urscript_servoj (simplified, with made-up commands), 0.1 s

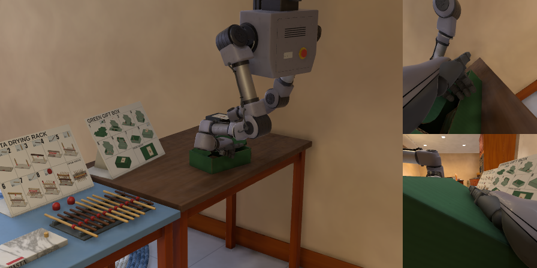R joints 19 -4 51 64 -96 -69, 351 -22 861, -58 48 -65, 33 88 36, 30, tips 56 104 74, 30 143 97, 5 154 101, -20 146 96, -44 120 88. L joints -27 -3 109 66 -76 -98, 233 47 877, 16 -48 -86, -13 86 -50, 0, tips 55 -104 74, 21 -55 125, 5 -55 126, -11 -55 122, -30 -57 109. Torso joints 624. Base. Camera -1565 1703 1707, 74 -61 -28, -64 -77 0
right: servoj([0.3303, -0.0700, 0.8859, 1.1224, -1.6762, -1.2030])
right: rq_move(177)
right: set_thumb([0.056, 0.104, 0.074])
right: set_index([0.030, 0.143, 0.097])
right: set_middle([0.005, 0.154, 0.101])
right: set_ring([-0.020, 0.146, 0.096])
right: set_little([-0.044, 0.120, 0.088])
left: servoj([-0.4781, -0.0517, 1.9012, 1.1472, -1.3206, -1.7120])
left: rq_move(255)
left: set_thumb([0.055, -0.104, 0.074])
left: set_index([0.021, -0.055, 0.125])
left: set_middle([0.005, -0.055, 0.126])
left: set_ring([-0.011, -0.055, 0.122])
left: set_little([-0.030, -0.057, 0.109])
set_torso([0.624])
set_base([0.000, 0.000, 0.0000])

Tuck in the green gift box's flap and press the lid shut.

right: servoj([0.3209, -0.0741, 0.8864, 1.0968, -1.6736, -1.1842])
right: rq_move(179)
right: set_thumb([0.055, 0.104, 0.074])
right: set_index([0.030, 0.142, 0.097])
right: set_middle([0.005, 0.153, 0.102])
right: set_ring([-0.019, 0.133, 0.109])
right: set_little([-0.044, 0.120, 0.087])
left: servoj([-0.4802, -0.0523, 1.9036, 1.1463, -1.3202, -1.7112])
left: set_thumb([0.055, -0.104, 0.075])
left: set_index([0.021, -0.056, 0.125])
left: set_middle([0.005, -0.054, 0.126])
left: set_ring([-0.012, -0.055, 0.122])
left: set_little([-0.029, -0.054, 0.109])
set_base([0.000, 0.000, -0.0001])
